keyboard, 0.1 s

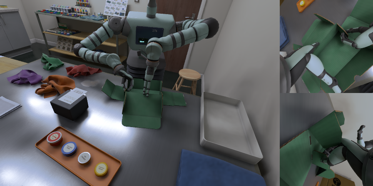R -42 465 651, -1 63 -78, 100 0 -2, 5, tips 10 28 104, 16 46 105, 2 45 106. L 73 414 669, 7 85 53, 11 -53 84, 81, tips 13 31 89, 23 -125 75, 3 -137 74. Base. Camera 509, 4 59 80, 100 -7 0

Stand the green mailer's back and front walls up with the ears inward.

R> z24 thumb 0 -5 0 index 1 6 0 middle 0 6 0 L> x1 middle 0 1 1
